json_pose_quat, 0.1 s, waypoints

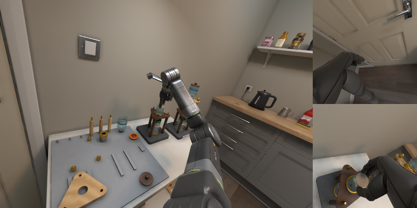R 330 -743 230, 0 -4 -100, 17 -98 4, 36, tips 16 20 124, 24 72 125, 6 71 125, -10 42 56, -22 41 51. L 568 79 383, 0 0 -100, -100 0 0, 96, tips 15 12 123, 21 -106 124, 4 -106 125, -13 -107 122, -28 -104 102. Base. Head -68 17. Camera 161 -90 498, 27 -89 -37, -90 -37 23
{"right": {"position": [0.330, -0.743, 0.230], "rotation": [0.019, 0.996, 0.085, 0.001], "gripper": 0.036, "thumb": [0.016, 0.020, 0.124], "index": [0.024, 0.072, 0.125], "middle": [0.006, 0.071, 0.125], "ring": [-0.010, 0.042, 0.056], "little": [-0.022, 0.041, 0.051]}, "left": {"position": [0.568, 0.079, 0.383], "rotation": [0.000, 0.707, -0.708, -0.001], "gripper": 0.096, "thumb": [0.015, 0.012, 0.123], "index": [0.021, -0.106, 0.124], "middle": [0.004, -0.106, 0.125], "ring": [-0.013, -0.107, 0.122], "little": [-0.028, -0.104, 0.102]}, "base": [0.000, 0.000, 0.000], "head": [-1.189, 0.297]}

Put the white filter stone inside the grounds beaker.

{"right": {"position": [0.329, -0.743, 0.224], "gripper": 0.021, "thumb": [0.016, 0.032, 0.122], "index": [0.023, 0.066, 0.124], "middle": [0.006, 0.065, 0.123], "ring": [-0.010, 0.041, 0.057], "little": [-0.021, 0.040, 0.053]}, "left": {"position": [0.568, 0.079, 0.382], "rotation": [0.000, 0.707, -0.707, -0.001]}, "head": [-1.186, 0.298]}
